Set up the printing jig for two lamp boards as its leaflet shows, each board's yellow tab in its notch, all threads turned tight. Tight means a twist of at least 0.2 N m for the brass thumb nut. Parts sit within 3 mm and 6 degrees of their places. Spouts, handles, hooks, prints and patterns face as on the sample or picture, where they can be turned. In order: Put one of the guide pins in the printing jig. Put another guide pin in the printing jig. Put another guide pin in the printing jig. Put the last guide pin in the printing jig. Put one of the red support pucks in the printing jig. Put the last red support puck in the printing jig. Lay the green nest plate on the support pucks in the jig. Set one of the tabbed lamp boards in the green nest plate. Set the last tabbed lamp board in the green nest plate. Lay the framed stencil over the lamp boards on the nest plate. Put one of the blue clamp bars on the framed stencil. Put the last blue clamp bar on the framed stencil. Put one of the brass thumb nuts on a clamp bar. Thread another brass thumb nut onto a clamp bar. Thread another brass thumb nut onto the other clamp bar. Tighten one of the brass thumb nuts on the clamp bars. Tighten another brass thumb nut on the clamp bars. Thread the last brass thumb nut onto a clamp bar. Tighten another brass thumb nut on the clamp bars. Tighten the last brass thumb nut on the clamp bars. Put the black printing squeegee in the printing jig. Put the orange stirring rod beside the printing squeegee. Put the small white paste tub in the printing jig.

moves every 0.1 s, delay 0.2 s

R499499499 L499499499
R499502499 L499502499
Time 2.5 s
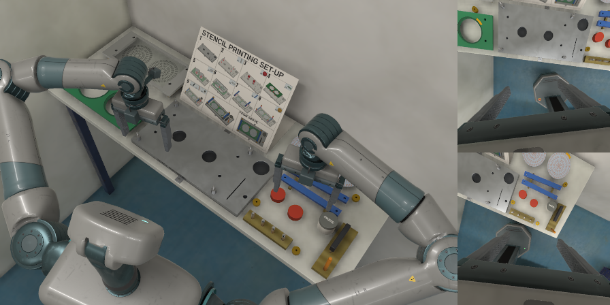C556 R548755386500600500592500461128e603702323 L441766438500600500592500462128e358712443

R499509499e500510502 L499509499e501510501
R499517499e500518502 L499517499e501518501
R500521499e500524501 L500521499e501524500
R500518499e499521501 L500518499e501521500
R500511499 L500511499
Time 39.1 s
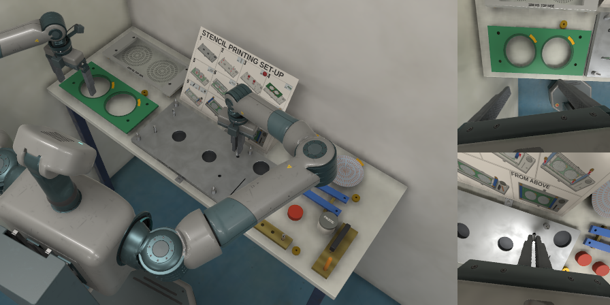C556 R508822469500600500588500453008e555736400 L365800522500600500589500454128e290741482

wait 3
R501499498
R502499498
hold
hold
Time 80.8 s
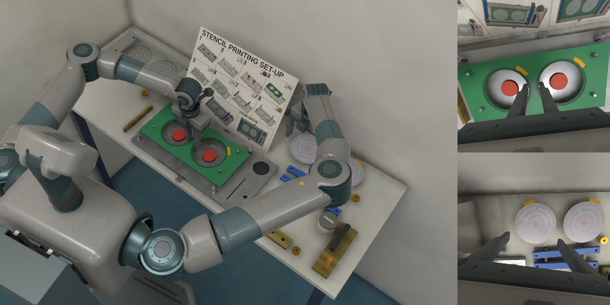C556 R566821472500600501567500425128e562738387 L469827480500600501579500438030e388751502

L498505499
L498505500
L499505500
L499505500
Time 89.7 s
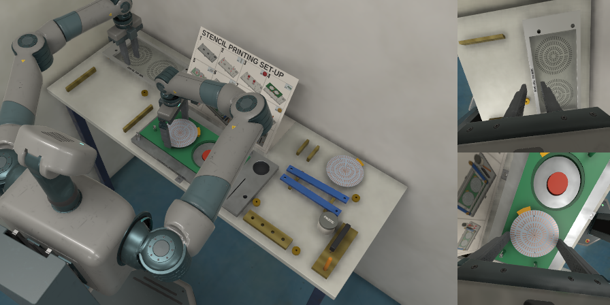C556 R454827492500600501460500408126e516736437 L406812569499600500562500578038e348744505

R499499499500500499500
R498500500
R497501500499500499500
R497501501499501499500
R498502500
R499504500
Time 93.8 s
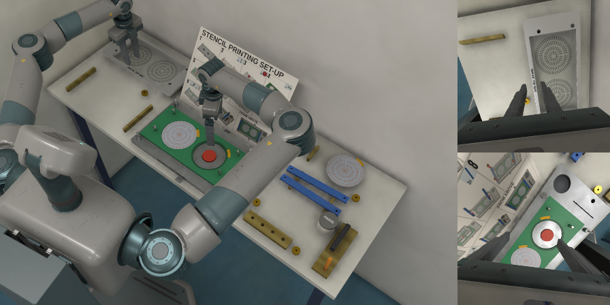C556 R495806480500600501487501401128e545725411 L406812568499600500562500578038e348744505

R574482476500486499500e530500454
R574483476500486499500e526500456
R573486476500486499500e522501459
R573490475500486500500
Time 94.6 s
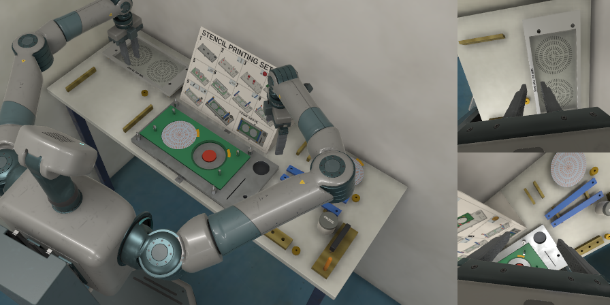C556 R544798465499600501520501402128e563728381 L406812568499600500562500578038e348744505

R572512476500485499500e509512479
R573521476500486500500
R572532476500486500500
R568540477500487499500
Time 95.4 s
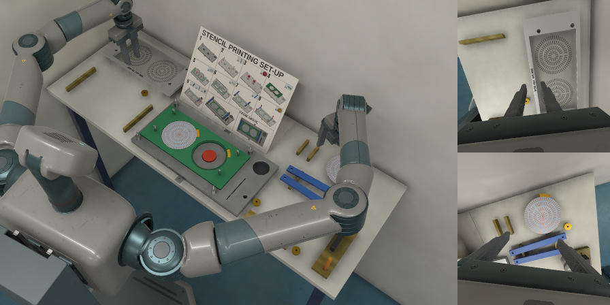C556 R590815451498600500549501413128e569740368 L406812568499600500562500578038e348744505

R507511497
R502504499500499499500
hold
hold
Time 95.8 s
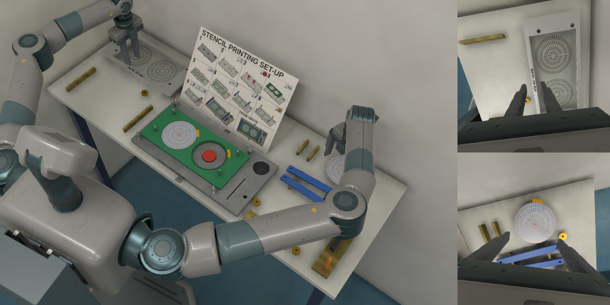C556 R595821449499600500551500414128e569743368 L406812568499600500562501578038e348744505

hold
R498499499
hold
R499501499
R499505499
R499513500
R498522500501499499500
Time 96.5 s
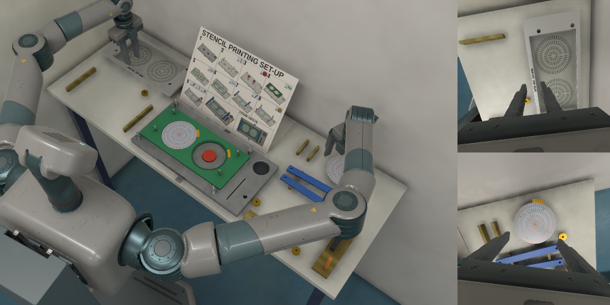C556 R594821450499600500552500414128e569744368 L406812568499600500562501578038e348744505

R498525500
R499523499e499508505
R499515499
R500507500
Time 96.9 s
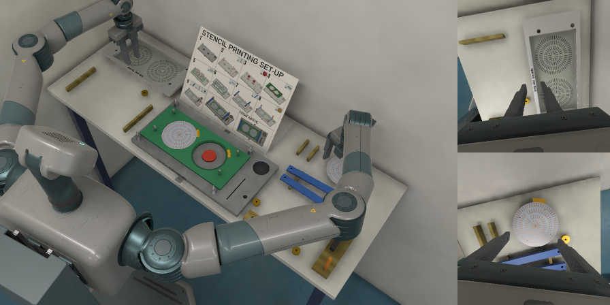C556 R594830450500600500552500415128e569747369 L406812568499600500562501578038e348744505

R501502501
R504499503
R506499504
R508498505
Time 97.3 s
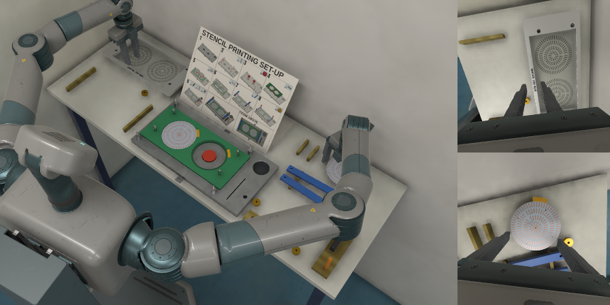C556 R595832450500600501552500415128e569747370 L406812568499600500562501578038e348744505

R508499505
R508498505
R507498504
R506498503
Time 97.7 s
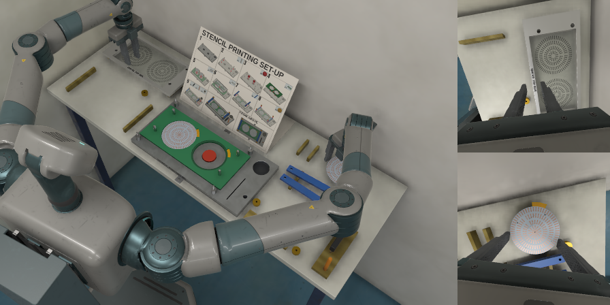C556 R598832452500600500552501415128e568748373 L406812568499600500562501578038e348744505

R504499502
R502499501
R501499501
R500498500
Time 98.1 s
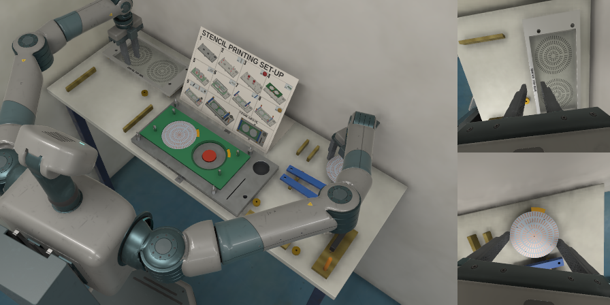C556 R600832453500600501552501415128e567748375 L406812568499600500562501578038e348744505

hold
hold
R499499499500499500494
hold
R499499499
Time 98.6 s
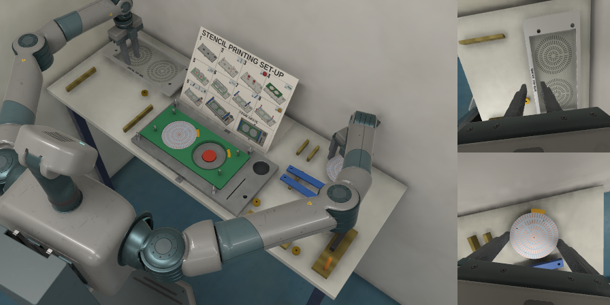C556 R600832453500600501552500415128e567748375 L406812568499600500562501578038e348744505

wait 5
R498499499
hold
hold
hold
R496493500500501500500 L499502499
R492486500 L499506499
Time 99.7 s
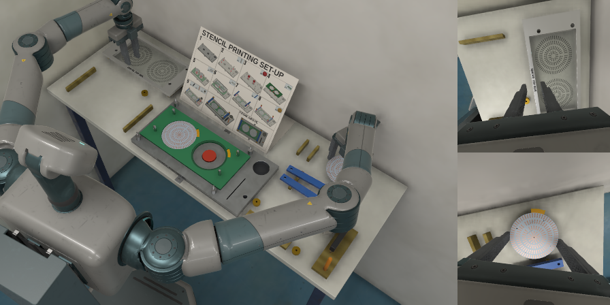C556 R600832453500600501553500415127e567748375 L406812568499600500562501578038e348744505

R480473502500502500500 L499513499
R466461504500503500500 L499520499
R448452507500505500500 L499527498500499499500
R434449508500507500500 L499532498
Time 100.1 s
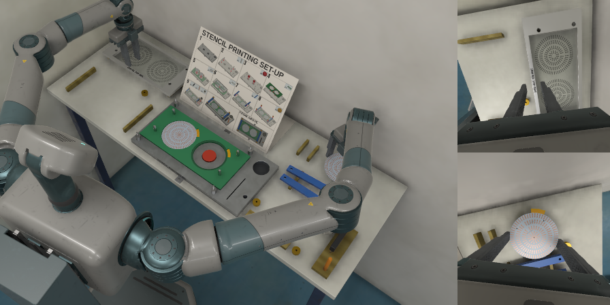C556 R595825454500600501551500414127e568744373 L406816568499600500562501578038e348746506

R424454509500508501500e497474501 L498532498
R420462509500508501500 L499528499
R418475509499508501500 L499521499
R418486510499509501500 L500514499
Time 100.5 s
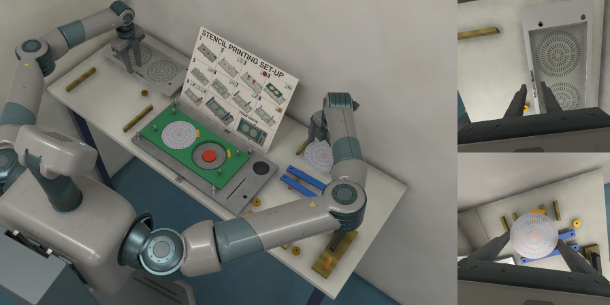C556 R572810457501600501544501410127e568736371 L406826568500600500561500579038e348752506

R418494510500509501500
R418497510500509501500e489492530 L499503499500500500470
R418499510500508501500e486490535
R417499510500508501500
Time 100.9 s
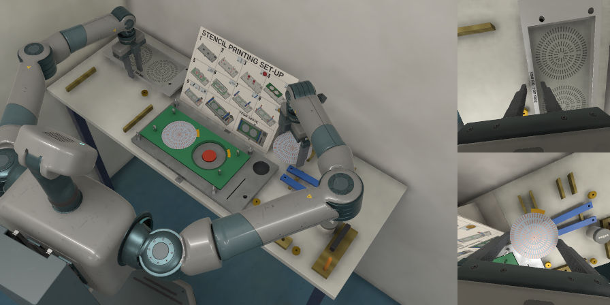C556 R542806461501600501533500406127e565732377 L406830568500600500561500579012e348754506

R417500510500508501500
R418500510500508501500
R418505510500508501500e474494548 L499499499501500500495
R419512509500509501500
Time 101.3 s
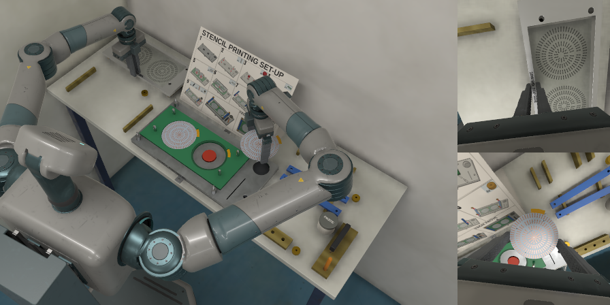C556 R515806465501600501524500403127e559729390 L406830568500600500561500579013e349754506

R423523509500508501500
R429534508500507501500
R443541506500506501500
R459541504 L500499499500500500500
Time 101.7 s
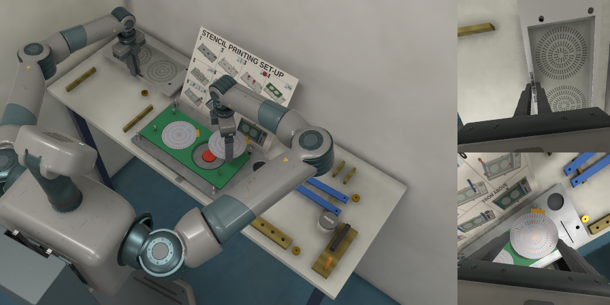C556 R492813467501600500516500401127e549729407 L406830568500600500562500579013e348754506

R476533502501503501500
R488523500
R496512500
R499505499500500500500
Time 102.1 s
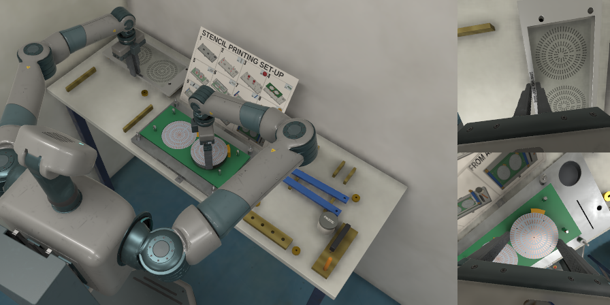C556 R481826469500600500512500401127e544736415 L406830568500600500562500579013e348754506

hold
hold
hold
hold
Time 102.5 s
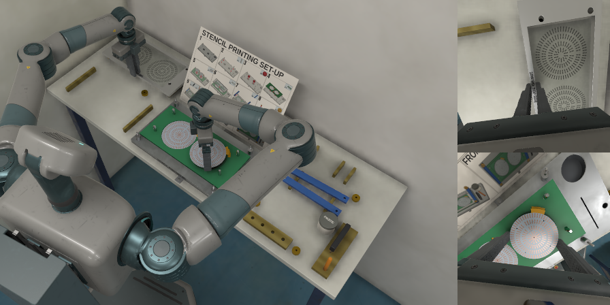C556 R481826469500600500512500401127e544737415 L406830568500600500562500579013e348754506

hold
R502499499
hold
hold
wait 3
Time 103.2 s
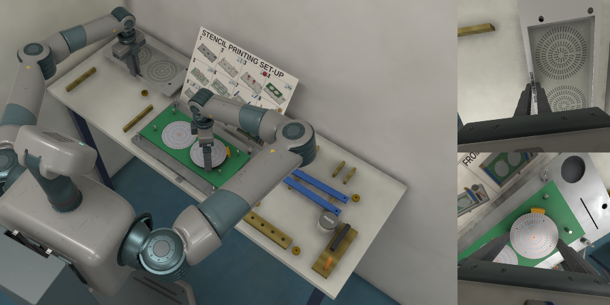C556 R481826469500600500512500401127e544737415 L406830568500600500562500579013e348754506

R501500499
R502501499
R503501499500501500500
R502502499e500499500
R501502499
R500503499
R500504499
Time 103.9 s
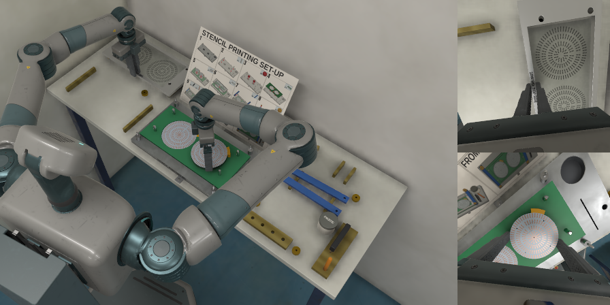C556 R482827469500600500511500401127e544737415 L406830568500600500562500579013e348754506

R500504499
R500504499
R500503499
hold
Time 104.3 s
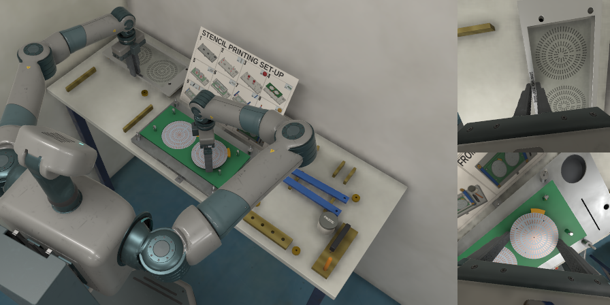C556 R482829469500600500511500401127e544738415 L406830568500600500562500579013e348754506

hold
hold
hold
hold
R500501499
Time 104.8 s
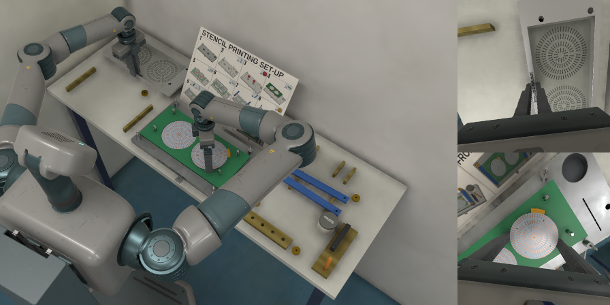C556 R482830469500600500511500401127e544738415 L406830568500600500562500579013e348754506

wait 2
R500501498501500500510
hold
R500500498
R500499498
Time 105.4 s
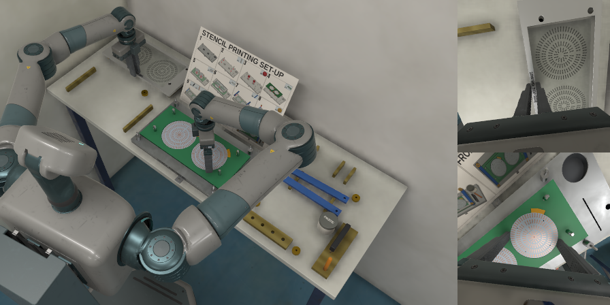C556 R482829469500600500511500401128e544738415 L406830568500600500562500579013e348754506

R500496498
R500492498
R500485499
R500479499
R500475499
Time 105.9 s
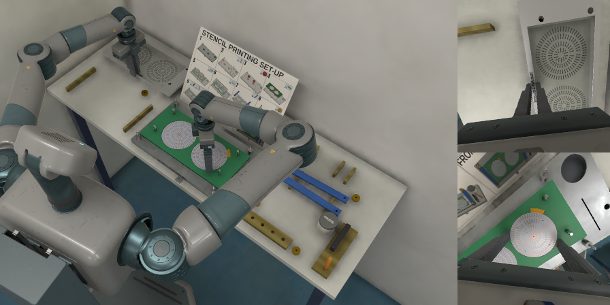C556 R482828469500600501511501401128e544737415 L406830568500600500562500579013e348754506

R500475499
R500479499
R500484499
R500490499
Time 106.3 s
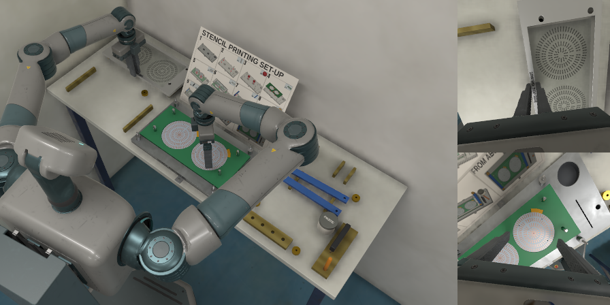C556 R482820469500600501511501401128e544733414 L406830568500600500562500579013e348754506

hold
hold
hold
R506499497500501500460 L500494498
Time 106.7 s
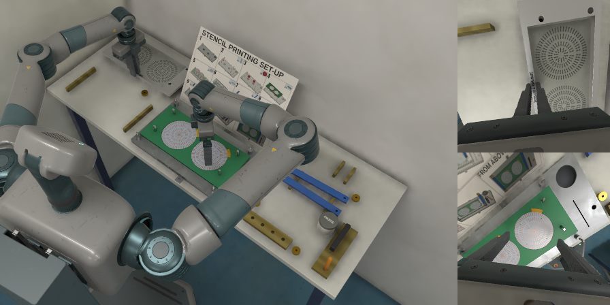C556 R482817469500600501511501401128e544732413 L406830568500600500562500579013e348754506

R513498495500503500460 L500487498
R526498491500506500460 L500473498
R539497487500508500460e521499473 L501460499e503479499
R554496482500511500461e527499462 L502449498
R564495479500513500500e530499454 L500446497
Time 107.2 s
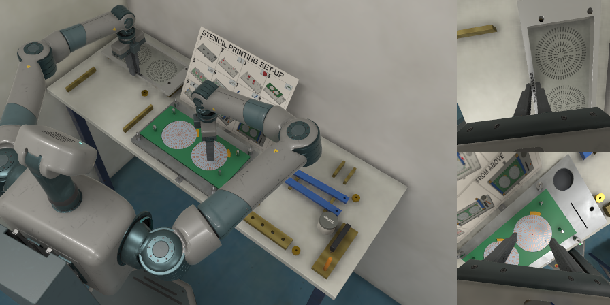C556 R487817468500600500507500400067e549732408 L406826568499600499562501579013e349750506

R570495478500515500500 L496445493
R572496477500515500500 L491447487
R572496478500516500500 L482451477
R572497477500516500500 L475457467
